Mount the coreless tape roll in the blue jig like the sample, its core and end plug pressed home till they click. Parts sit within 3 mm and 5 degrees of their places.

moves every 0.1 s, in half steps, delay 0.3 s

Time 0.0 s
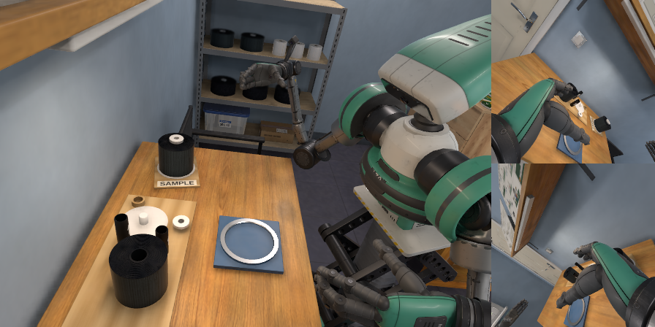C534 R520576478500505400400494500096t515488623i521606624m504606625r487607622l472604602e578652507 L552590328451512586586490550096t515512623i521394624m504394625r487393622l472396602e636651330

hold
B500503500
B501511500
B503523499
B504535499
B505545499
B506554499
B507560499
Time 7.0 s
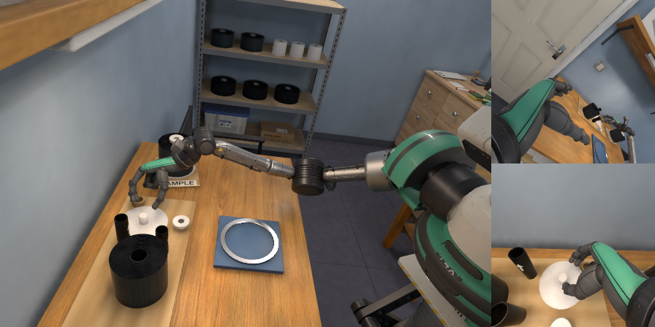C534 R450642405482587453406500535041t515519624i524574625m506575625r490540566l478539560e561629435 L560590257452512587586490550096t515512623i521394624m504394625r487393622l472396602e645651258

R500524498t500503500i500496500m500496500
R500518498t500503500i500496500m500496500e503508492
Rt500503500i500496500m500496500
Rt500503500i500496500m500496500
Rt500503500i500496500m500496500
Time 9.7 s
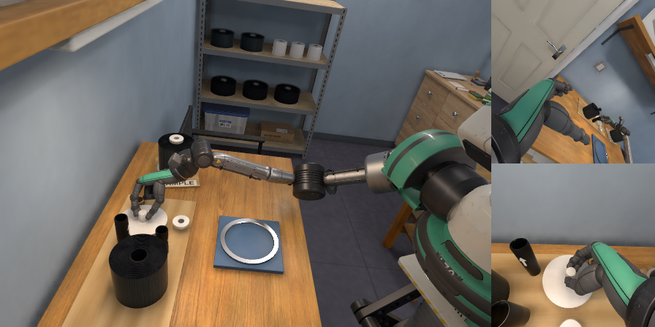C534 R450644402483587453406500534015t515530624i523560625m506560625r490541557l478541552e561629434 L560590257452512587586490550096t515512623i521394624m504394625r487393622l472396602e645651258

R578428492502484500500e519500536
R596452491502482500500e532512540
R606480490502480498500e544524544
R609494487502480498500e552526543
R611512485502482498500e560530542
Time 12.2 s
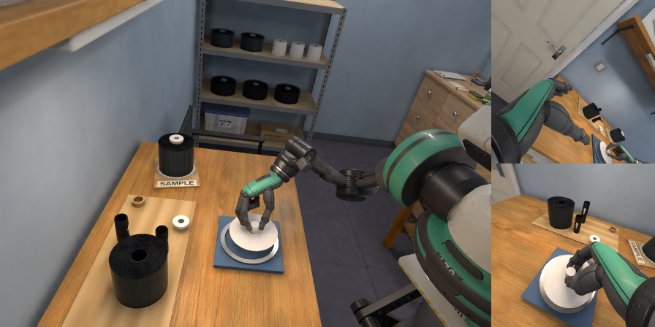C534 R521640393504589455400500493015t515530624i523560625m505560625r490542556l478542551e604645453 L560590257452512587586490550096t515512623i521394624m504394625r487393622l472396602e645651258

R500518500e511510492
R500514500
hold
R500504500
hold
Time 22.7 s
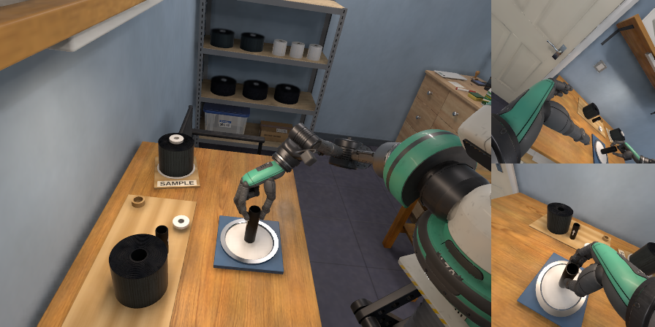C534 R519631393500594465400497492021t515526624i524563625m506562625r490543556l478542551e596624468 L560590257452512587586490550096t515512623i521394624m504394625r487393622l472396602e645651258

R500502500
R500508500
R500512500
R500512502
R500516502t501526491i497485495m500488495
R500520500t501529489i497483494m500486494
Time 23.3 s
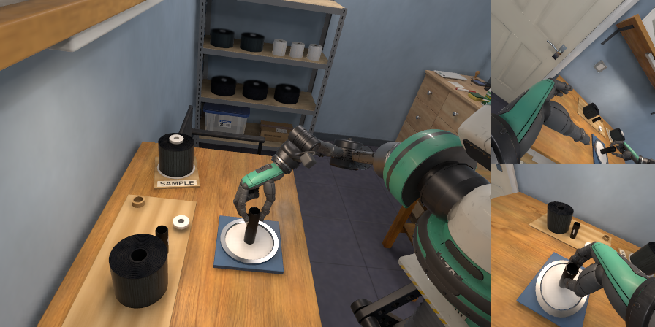C534 R519632393500594465400497492021t515527624i524563625m506562625r490543556l478542551e597625468 L561590257452512587586490550096t515512623i521394624m504394625r487393622l472396602e645651258

R500524500t502532487i497482493m500485493
R500528500
R500532500t503533487i497484494m499484492
R498500500500500498500
R498492500
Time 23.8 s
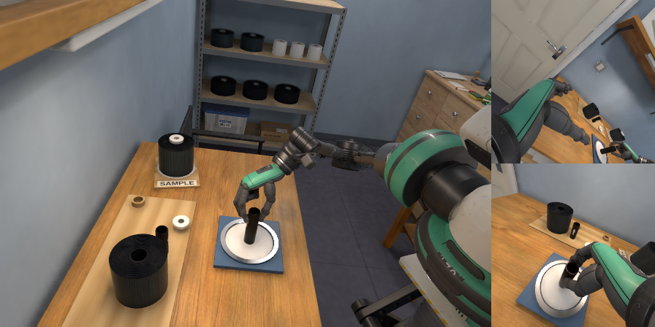C534 R519632393499593464400496492021t516527623i524563625m507562625r490543556l478542551e598625467 L561590256452512587586490550096t515512623i521394624m504394625r487393622l472396602e645651258

hold
hold
hold
hold
Rt503527490i498486495m500487494
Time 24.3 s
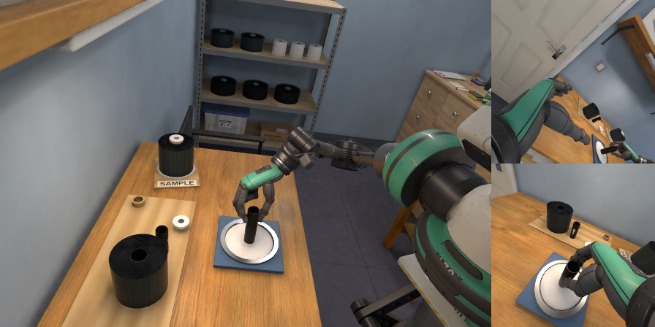C534 R519632393500593464400497492021t516527624i524564625m505562625r490543556l478542551e598625468 L560590257452512587586490550096t515512623i521394624m504394625r487393622l472396602e645651258

R502498500502500500500t501514497i499493498m500494498
Rt500499500i499500500m500501500
Ri500501500
Rt500499500i500502500m500502500
Rt500499500i500502500m500502500
R500498500t500497500i500503500m500503500
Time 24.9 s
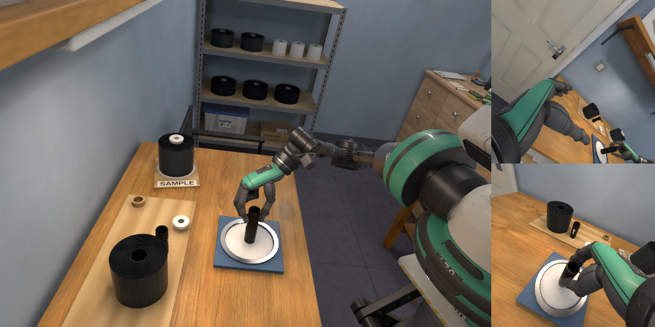C534 R519632393500594465400497492023t516525624i523565625m505562625r490543556l478542551e597625468 L560590257452512587586490550096t515512623i521394624m504394625r487393622l472396602e645651258

Rt500497500i500504500m500506500r500499502l500499501
R500496500t500499500i500503500r500498506l501498505
R500486500500500498500m501504500r500498504l500499504 L500500500
R500474500r500498507l500499503
R500462502499500496500l501498503
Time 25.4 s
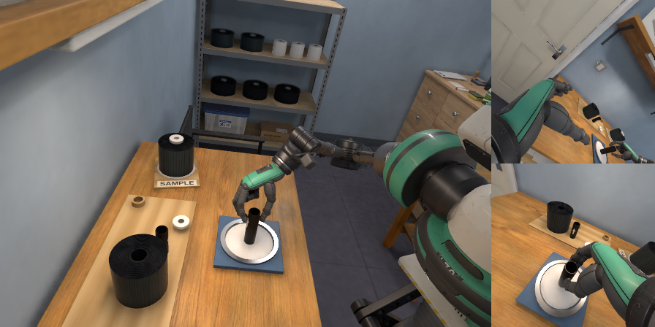C534 R519632393500594465400497492030t515523624i524569625m505566625r490543556l478542551e597624468 L560590257452512587586490550096t515512623i521394624m504394625r487393622l472396602e645651258

R499460504499498494500r500499505l501498503
R499464506499496494500r500500502
R499474506499496494500r500500501
R501486506l500501501
hold
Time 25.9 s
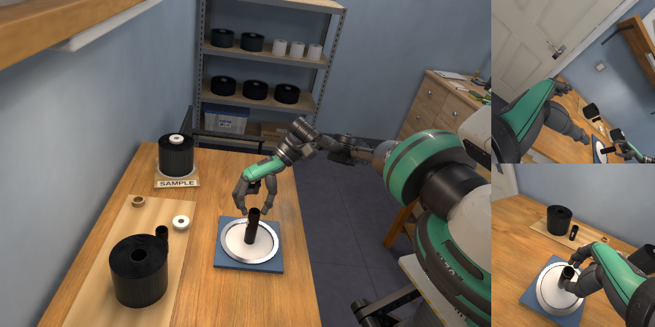C534 R519625393502594465400499492032t515523624i524570625m506570625r490540565l479538557e593620469 L560590257452512587586490550096t515512623i521394624m504394625r487393622l472396602e645651258

hold
Rl500500501
hold
Rt501513500i498494500m497493501
Rt500513501m498487495
Rt501513501i498494501m499487495
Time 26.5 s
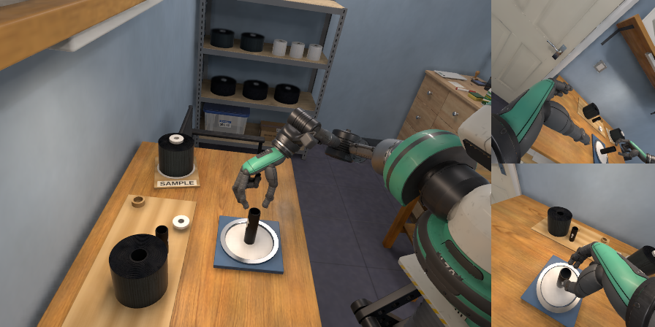C534 R519622394505593465401502490032t515523624i524570625m506570625r490540566l479539559e592618469 L560590257452512587586490550096t515512623i521394624m504394625r487393622l472396602e645651258

Rt500508500i499493500m501487494
Ri500493500m501488493
Ri500492499m500488492
Rt500501500m500489492
Rm500490491
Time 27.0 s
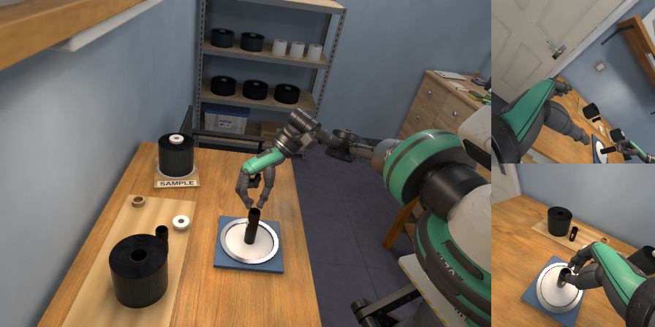C534 R519622394505593465401502490003t516538625i521560626m505552619r490540566l478539559e592618469 L560590257452512587586490550096t515512623i521394624m504394625r487393622l472396602e645651258

Rm500490491
Rm500491490
Rm500491490
Rm500492489
Rm500492489
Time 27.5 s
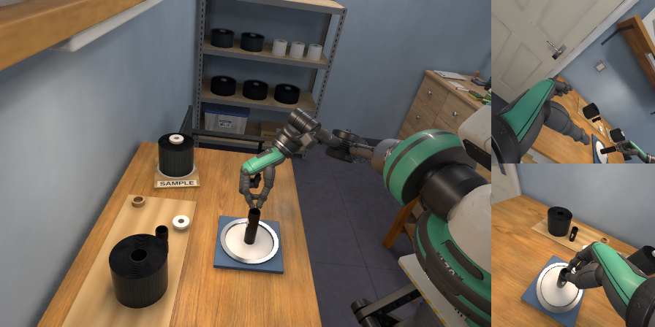C534 R519622394505593464401502490000t517538625i521555625m505537606r490540566l478539559e592618469 L560590257452512587586490550096t515512623i521394624m504394625r487393622l472396602e645651258

Rm500493489
R500504500m500495490
R500510500
R500514500m501498492
R500514500
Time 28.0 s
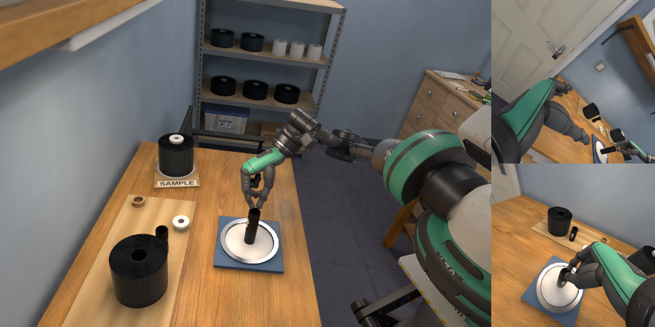C534 R519622394505593465401502490000t518538625i521555625m505529595r490540566l478539559e592618469 L560590257452512587586490550096t515512623i521394624m504394625r487393622l472396602e645651258

R500518500m501499493
R500522498t497501499m500499494
R498526498t495501499m500500494
R497530496t492499500m500500495
R495530497t490496501m500501495
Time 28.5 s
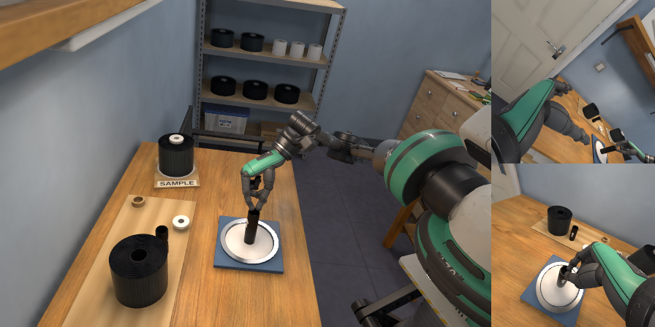C534 R519624395505593464400501490000t520540624i521555625m506528587r490540566l478539559e593619469 L561590257452512587586490550096t515512623i521394624m504394625r487393622l472396602e645651258

R495532497t487493501m500501495
Rt488495501m500501495
Rt491496501m500501495
Rm500501495
Rt492497501m500502496
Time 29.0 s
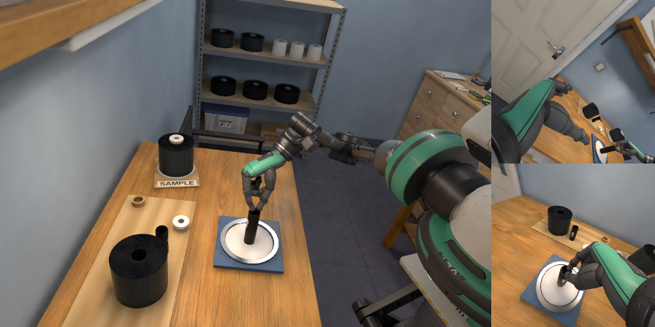C534 R520624395504593464401500490000t519539624i521555625m505529580r490540566l478539559e594620469 L561590257452512587586490550096t515512623i521394624m504394625r487393622l472396602e645651258

Rm500502496
R495520497t496489500i502509500m500514535
R495498497t495481500i502514500m501532547
R495474497t495472499i502519500m501543544
R498452498t497473499i502524501m501533518
R502454500t500489500i501517500m501522506
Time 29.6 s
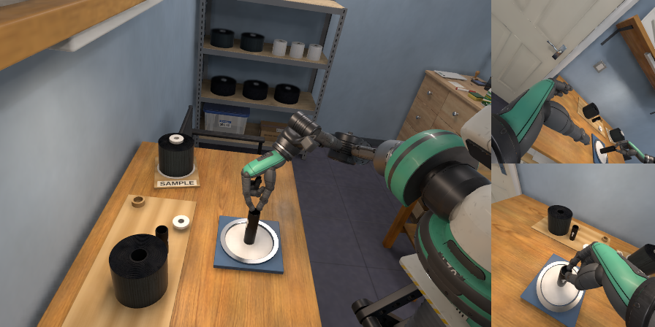C534 R519624394506593464401502490002t516533624i522559624m505540606r490540566l478539559e593619469 L561590256452512587586490550096t515512623i521394624m504394625r487393622l472396602e645651258

R502474500t501499501i500506500
Ri500499500
Rm500502500
hold
hold
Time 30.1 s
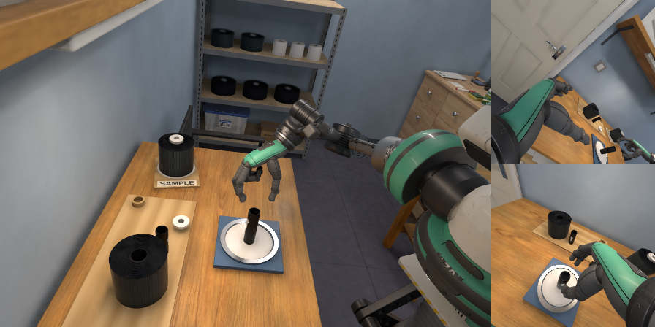C534 R519616394505593465401502490053t514513624i524581625m507579626r490540566l478539559e590613470 L561590257452512587586490550096t515512623i521394624m504394625r487393622l472396602e645651258

Rt500495501i500508500m500503500r500500501
Rt500478499i499525495m499517498r499500512l501500505
Rt498463492i498536490m499530494r497523541l499507530
Rt500459484i497540483m498539488r494565546l494541545
Rt498470483i498528485m498534485r498583528l488577526
Rt501484487m499521489r500570500l490579496
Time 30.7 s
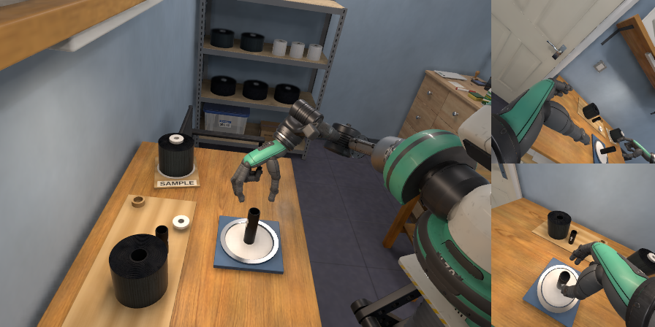C534 R519616394505593464401502490075t514502625i524595624m506589625r490539573l479538562e590613470 L560590257452512587586490550096t515512623i521394624m504394625r487393622l472396602e645651258

Rm499511493l497546483
Rt502498497r501514492l502515488
R500498500t501503504i500498503m500497503r500499502l503501499
R493488495502502500500t501504505i500495504m500495504
R484478488500504500500i500496504m500495504e478460503
